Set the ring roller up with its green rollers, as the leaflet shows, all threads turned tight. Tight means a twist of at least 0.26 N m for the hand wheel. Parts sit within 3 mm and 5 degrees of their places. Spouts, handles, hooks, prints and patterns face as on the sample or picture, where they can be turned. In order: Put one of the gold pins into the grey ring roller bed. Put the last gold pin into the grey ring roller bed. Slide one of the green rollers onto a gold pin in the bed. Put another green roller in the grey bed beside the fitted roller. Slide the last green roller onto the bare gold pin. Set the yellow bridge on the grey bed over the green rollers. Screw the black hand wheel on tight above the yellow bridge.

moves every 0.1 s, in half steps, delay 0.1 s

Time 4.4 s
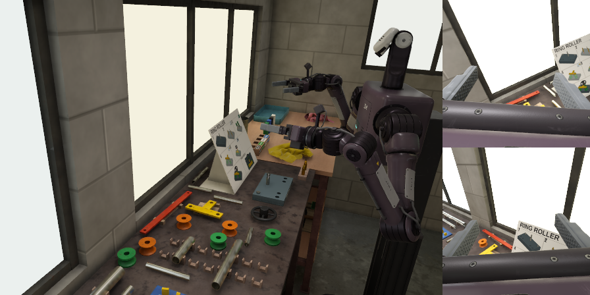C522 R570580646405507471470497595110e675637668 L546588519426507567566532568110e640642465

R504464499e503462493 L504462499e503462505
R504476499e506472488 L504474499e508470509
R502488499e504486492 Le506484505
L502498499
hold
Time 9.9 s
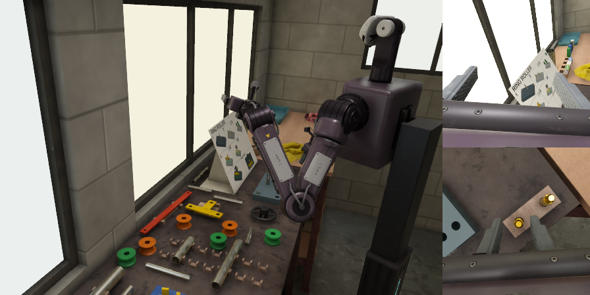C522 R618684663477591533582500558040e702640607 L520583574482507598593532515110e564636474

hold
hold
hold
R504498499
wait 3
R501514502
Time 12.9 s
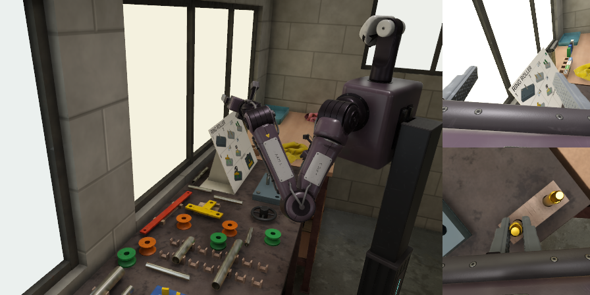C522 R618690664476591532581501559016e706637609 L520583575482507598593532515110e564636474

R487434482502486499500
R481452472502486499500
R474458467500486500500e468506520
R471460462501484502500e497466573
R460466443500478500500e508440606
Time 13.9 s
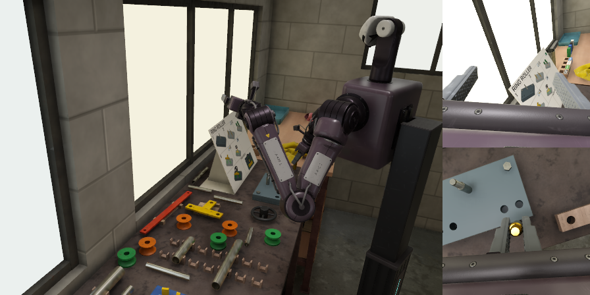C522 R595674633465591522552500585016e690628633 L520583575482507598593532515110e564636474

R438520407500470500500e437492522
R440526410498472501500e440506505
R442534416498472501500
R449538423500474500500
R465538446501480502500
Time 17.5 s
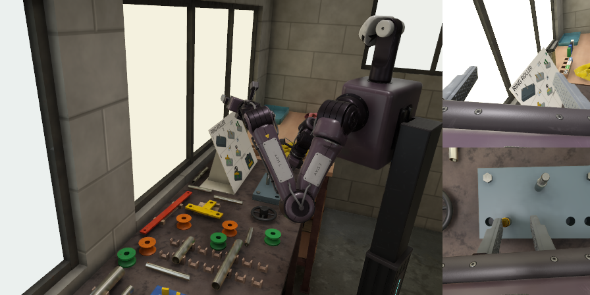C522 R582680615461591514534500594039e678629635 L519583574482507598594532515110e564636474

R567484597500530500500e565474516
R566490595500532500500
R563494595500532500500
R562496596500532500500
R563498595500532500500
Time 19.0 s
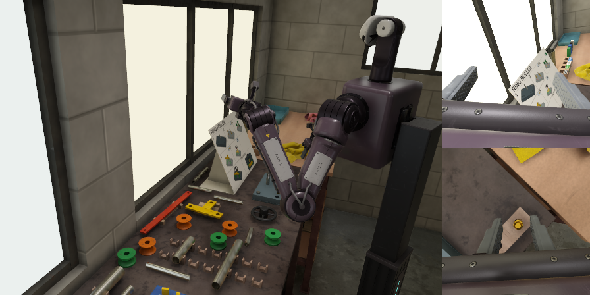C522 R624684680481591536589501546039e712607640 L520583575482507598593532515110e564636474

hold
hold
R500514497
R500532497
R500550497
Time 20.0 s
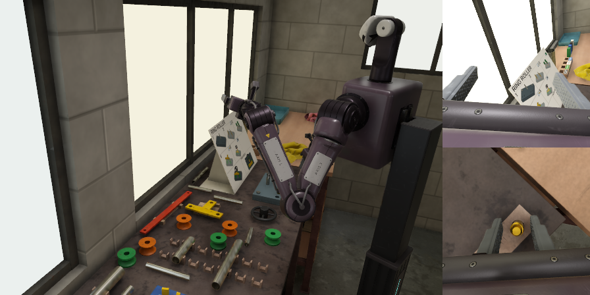C522 R624698680481591536589501545039e710612638 L520583575482507598593532515110e564636474

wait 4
R500498497
hold
R500498497
hold
hold
R502498499500500500461
hold
hold
hold
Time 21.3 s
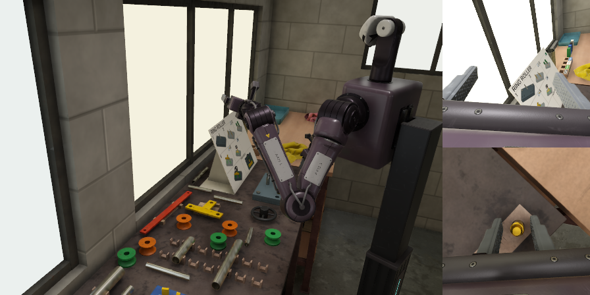C522 R624698680481591536589501546037e710612638 L520583575482507598593532515110e564636474

hold
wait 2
R500498497
R500496497
R500482497
R500462497500498500500
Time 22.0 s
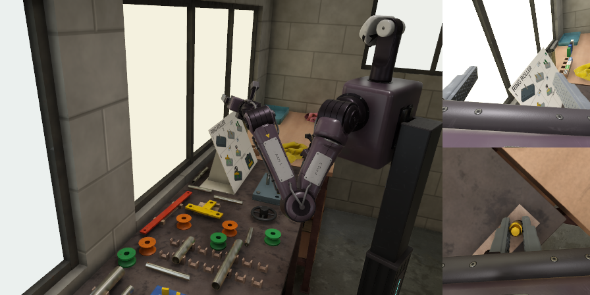C522 R624698680481591536589500545016e710611638 L520583575482507598593532515110e564636474

R499444496500496500500
R494434487500492500500
R473434465500484500500
R453442443500478500500
R440460427500476500500
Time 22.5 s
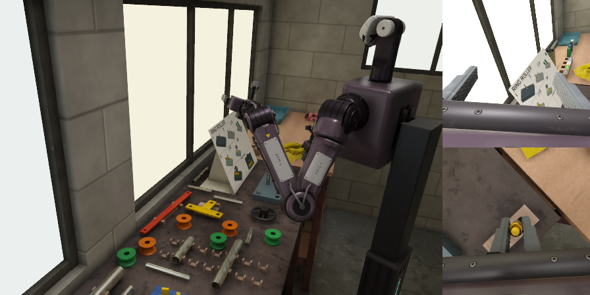C522 R620683675478591534584501554016e709608640 L520583575482507598593532515110e564636474

R435478421500476500500e457540498
R431490419500474500500
R433498418500474500500
R433506418501474502500
R436514418501474502500
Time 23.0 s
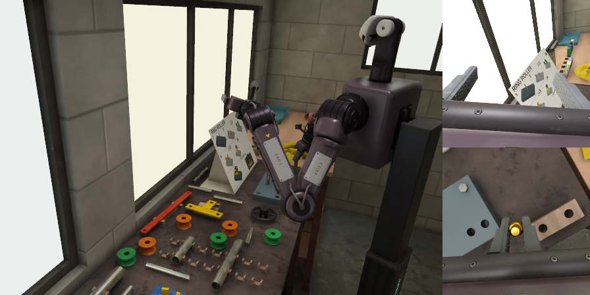C522 R602679653470591528569500572016e697619639 L520583575482507598593532515110e564636474

R439522423498476501500
R447528434498478501500
R465532456500484500500
R484530477500490500500
R498518490
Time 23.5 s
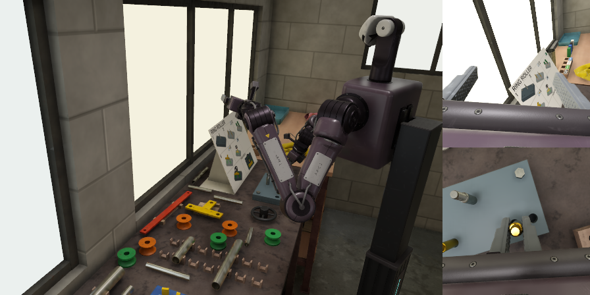C522 R587686637466591522554500584016e688625637 L519583574482507598594532515110e564636474

hold
hold
hold
hold
hold
R502502503
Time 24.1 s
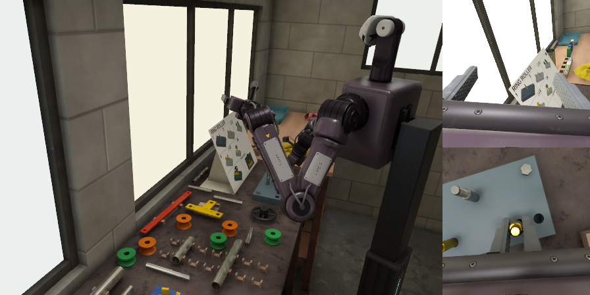C522 R587688636465591521553501585016e688625637 L520583574482507598593532515110e564636474

R503508505
R504514502
R504520499
R502526499
R502528499
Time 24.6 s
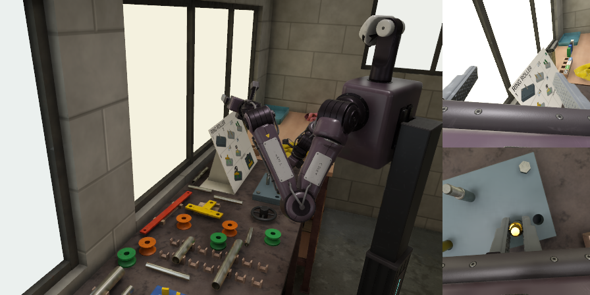C522 R587693637465591521553501585016e689625636 L520583574482507598593532515110e564636474

R502524499
R502514499
R502506499
hold
hold
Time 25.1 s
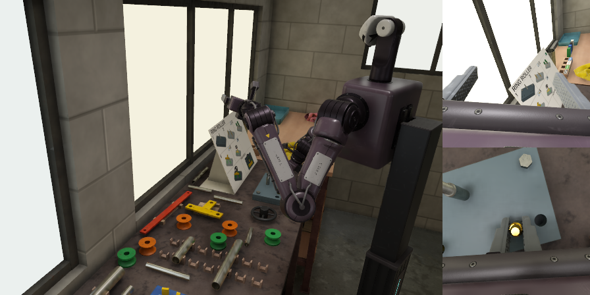C522 R587697637465591521553501585016e689625636 L520583574482507598593532515110e564636474

hold
hold
R503500498
hold
hold
R503502498500500500523 L503498498500500500466
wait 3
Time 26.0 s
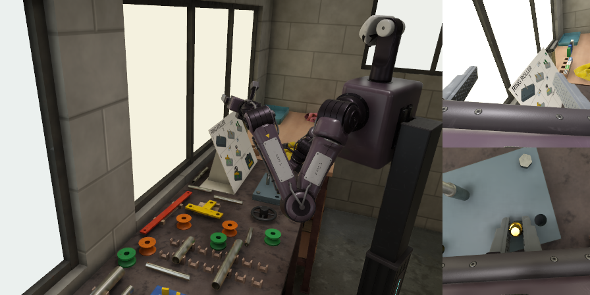C522 R587697637465591522553500585016e689625636 L520583574482507598594532515110e564636474

hold
hold
hold
hold
R503488500 L501508494499498498500
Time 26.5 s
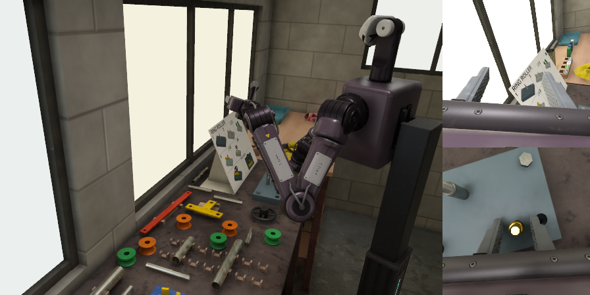C522 R588697637465591521553501585039e689625636 L520583574482507598594532515076e564636474

R503472500 L498524487495492493500
R501454502 L496544476492486489500
R502442499 L492564464489480484500
R513434505501506502500 L489576456486476480500
R534434520501514502500 L487580453486474480500
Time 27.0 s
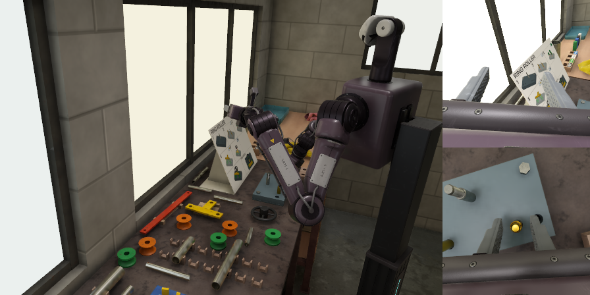C522 R588687637465591521554501584039e689624637 L517595568471516594594524525076e576639470

R557440536501522502500e523484506 L487582453488474479500
R574448546503528500500e541474510 L488582455487474478500
R584456551503528500500e552444525 L488582455485474479500
R587460552501528502500e562418533 L490582454485474479500
R587464552501530502500e564418521 L489582452485474479500
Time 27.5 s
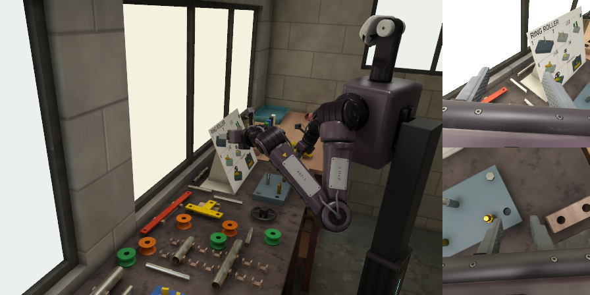C522 R605672648469590531571500570039e702612642 L513618556455535582589510545076e594640467

R588464553501530502500 L487582450485474479500
R590468552503528500500 L489584452485474479500e536500502
R590472552503528500500 L489584449485474479500e531500505
R587478552501528502500 L489582449485474479500e525500504
R584484551501528502500 L490584451485474479500e519498503
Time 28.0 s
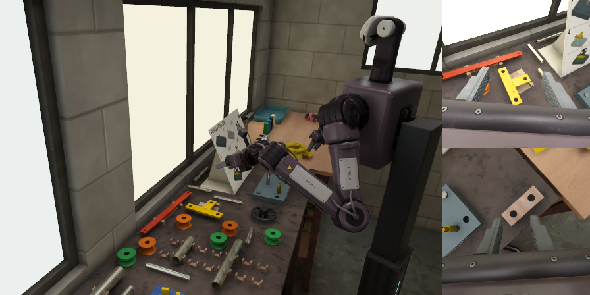C522 R630663663478589540588500548039e720588641 L510641543446555563576500565076e605639468

R570494541503524500500 L490584451485474479500e515500504
R548506527503516500500 L489582449487474478500e512500506
R526510513501508502500 L489582449487474478500e507500507
R511506505500504500500 L492582450485474479500e505502507
R502500499 L493582451485474479500e499506506
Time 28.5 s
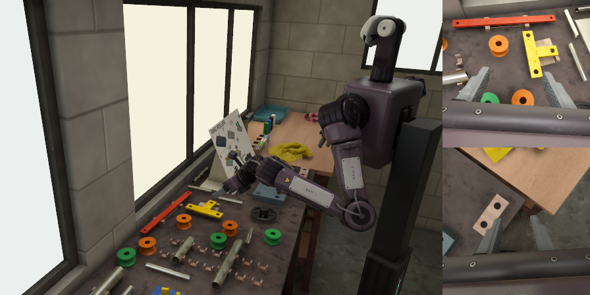C522 R644664671484588544594501534039e725575639 L507664530447574541557496582076e608639469

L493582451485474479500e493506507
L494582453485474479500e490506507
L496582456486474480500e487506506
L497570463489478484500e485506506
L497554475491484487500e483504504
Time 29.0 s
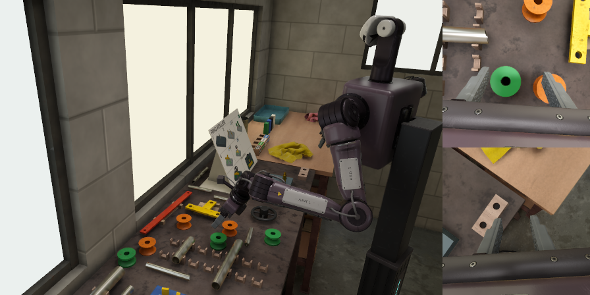C522 R643664671484588544594501533039e725575639 L505687518456588518535499594076e605641471

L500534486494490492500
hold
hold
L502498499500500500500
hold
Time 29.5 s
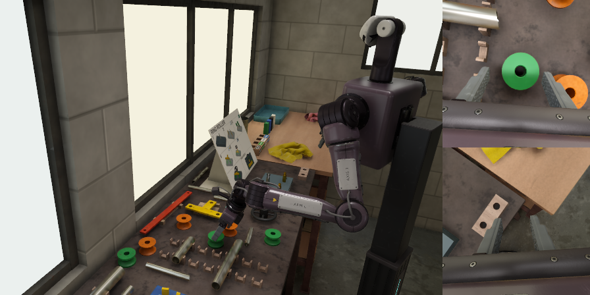C522 R643664671484588544594501533039e725575639 L505693516459590512529500596076e604641471

hold
hold
L490496510500492500500
L476494522500484500500
L464490535500476500500
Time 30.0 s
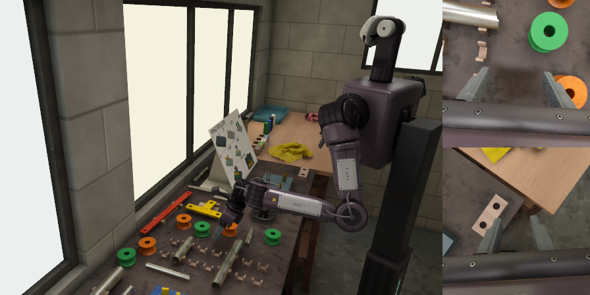C522 R643664671484588544594501533039e725575639 L503692517459591511525500597076e601642473

L458488541500472500500
L464498532500474500500
L477512519500480500500
L490510507501490502500
hold
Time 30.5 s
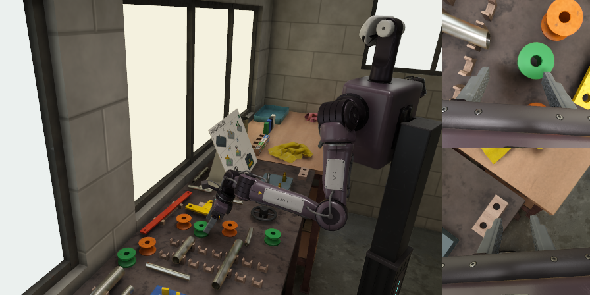C522 R643664672484588544594501533039e725575639 L494693526458591501504501600076e591643475

hold
hold
L494498509500502500500
L484496519500504500500
L475492527501506502500
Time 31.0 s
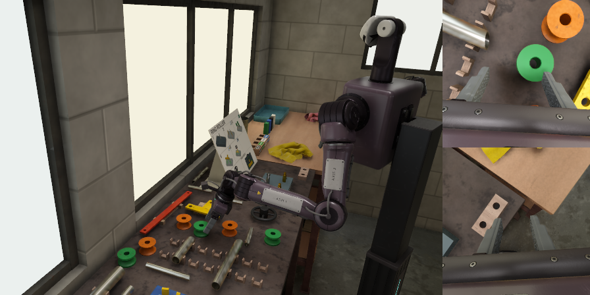C522 R643664671484588544594501533039e725575639 L494692527457590502505500600076e588644476

L470490531501506502500
L477498526501506502500
L487508516
L493508505
hold
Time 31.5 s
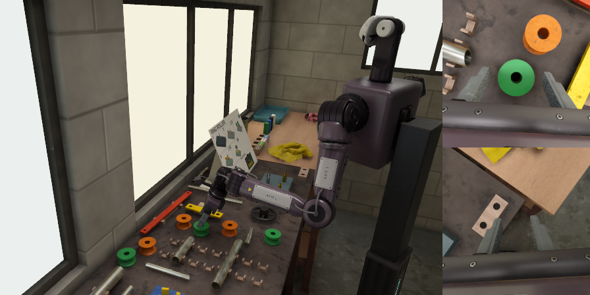C522 R643664671484588544594501533039e725575639 L488692534457590504509500600076e582644478

L502500499500502500500
hold
hold
L500512497e499498496
L500528497e495494489
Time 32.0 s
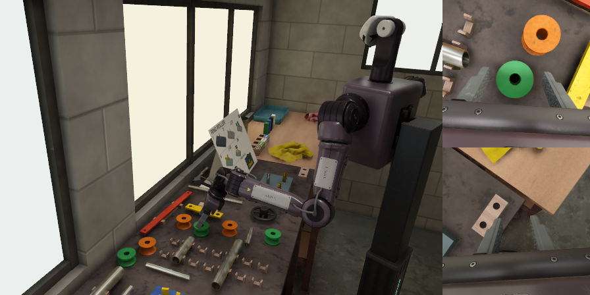C522 R643664671484588544594501533039e725575639 L487693534456590505510500599076e582644478

L503540498e490492485
L502544499e487492485
L502540499e488494489
L500528497e491496494
L500514497e496498498
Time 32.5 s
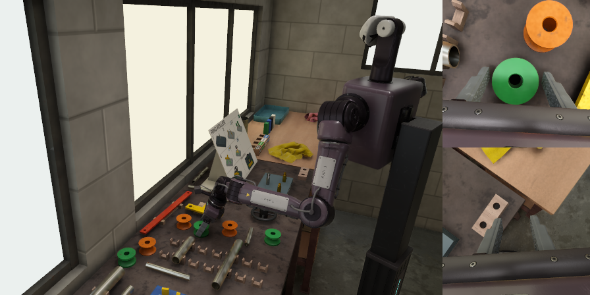C522 R643664671484588544594501533039e725575639 L488704534457590504510500600076e579642474

Le498498501
L502500499
hold
L500498497500500500460
L500498497500500500460
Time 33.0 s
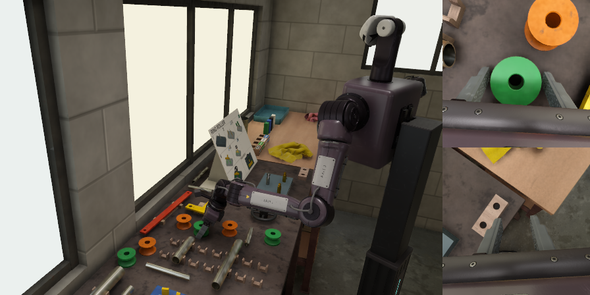C522 R643664671484588544594501533039e725575639 L488705534457590504510500600076e579641474

L502500499500500500460
L502500499
L500498497501500502460
L499498498501500502490
L499496498500500500490
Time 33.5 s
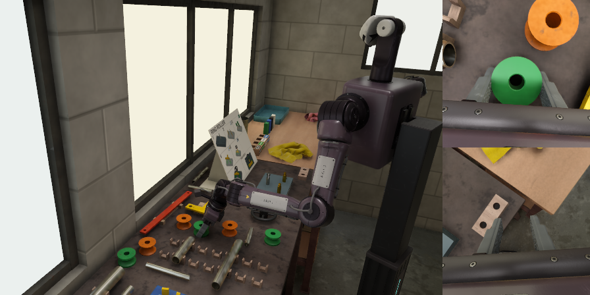C522 R643664671484588544594501533039e725575639 L488705534456590505510500599059e579641474

L502480499500500500490
L506460505500504500500
L524446524500514500500
L546438546500522500500e525512514
L563444563500528500500e526512516
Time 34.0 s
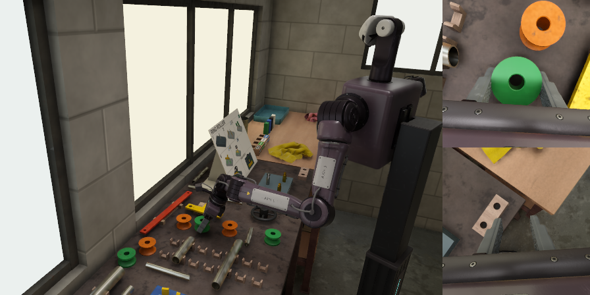C522 R643664671484588544594500533039e725575639 L491697538457590507517500599059e583643476

L573458573500530500500e520510515
L576468578500530500500e512508511
L576472578500532500500e506506513
L576474578500532500500e503506515
L576476578502530499500e499506520
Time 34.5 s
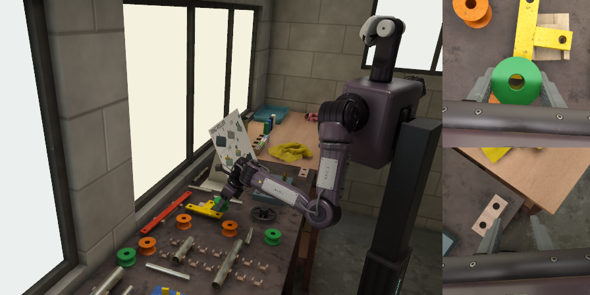C522 R643664671484588544594501533039e725575639 L511687558460590519544501590059e586644479

L576478578502530499500e496508522
L576480578500530500500e491508526
L579482579500532500500e489510530
L578484577502532499500e488510535
L578486577502530499500e489510540
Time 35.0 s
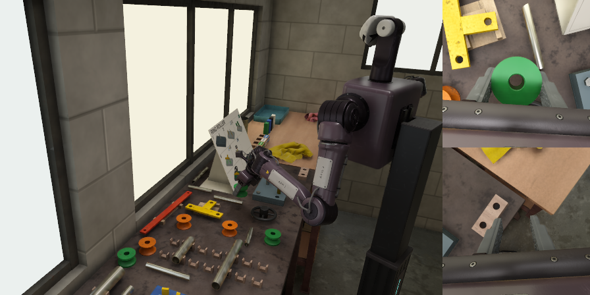C522 R643664671484588544594501533039e725575639 L532682581468590529568501573059e583646485

L578486577502530499500
L578486577502530499500
L578486577500530500500
L580488576500532500500
L580490576502532499500
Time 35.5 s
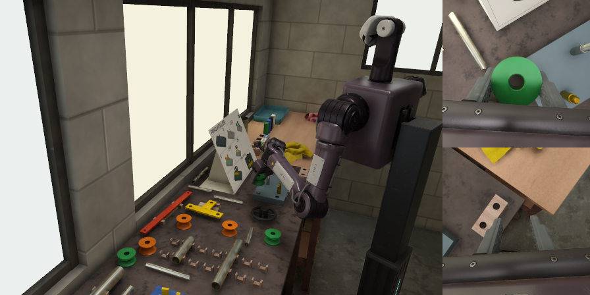C522 R643664672484588544594501533039e725575639 L553679603478590537586501550059e580648500

L580490576502530499500
L580492576502530499500
L579494574502530499500e505494570
L579496574500530500500e507490570
L577500573500530500500e503486571
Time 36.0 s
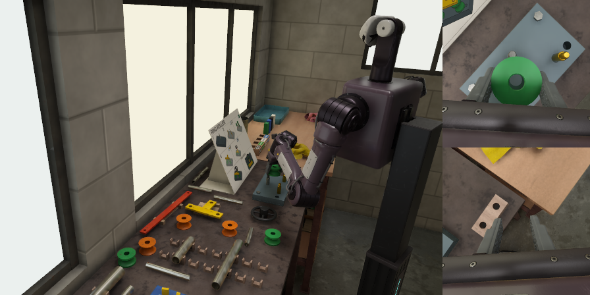C522 R643664672484588544594501533039e725575639 L575678624490590542597500523059e580647518

L570504566502528499500e500484566
L548512545502520499500e495488545
L529516524502512499500e494490526
L512510506502506499500e495494511
Le499498506
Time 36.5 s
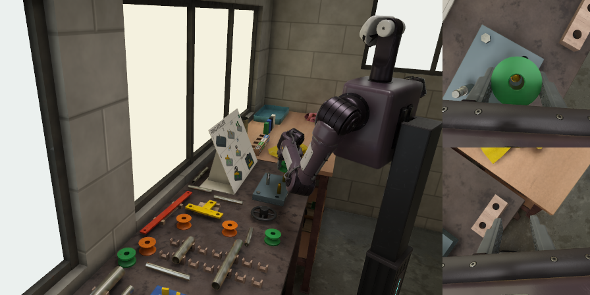C522 R643664672484588544594501533039e725575639 L589682638498590543600500504059e579644528

hold
hold
hold
hold
hold
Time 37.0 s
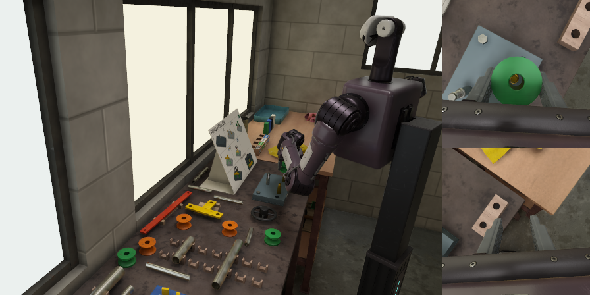C522 R643664672484588544594501533039e725575639 L589682638498590543600500504059e579644528

L501494494
hold
hold
hold
L498500497
L496506498
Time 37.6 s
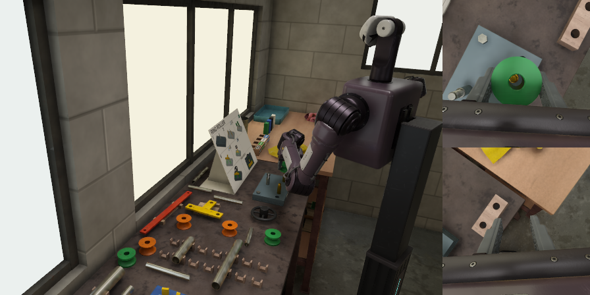C522 R643664671484588544594501533039e725575639 L589682638498590543600500504059e579644528

L495512496
L498518497
L499528496
L499538496
L499544496
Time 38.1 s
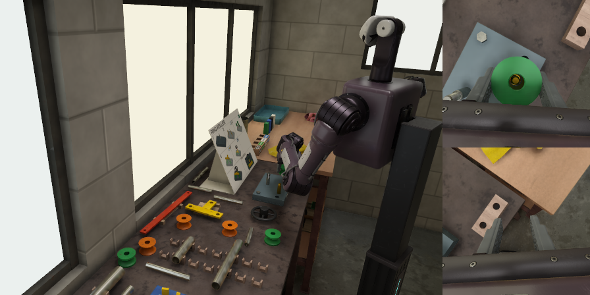C522 R643664672484588544594501533039e725575639 L588688638498590543600500504059e575643527

L499542496
L500528497
L500514497
L500504497
hold
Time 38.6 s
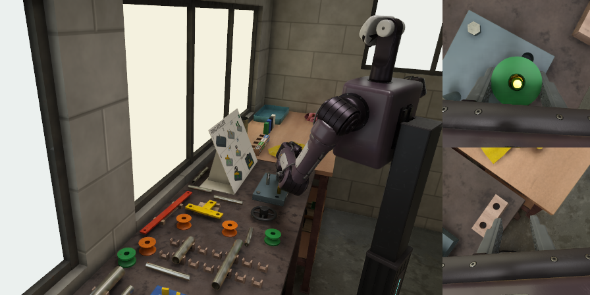C522 R643664672484588544594501533039e725575639 L588697638498590543600500504059e572642527

hold
hold
R500498497500500500537 L499500496500500500517
hold
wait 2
L500498497
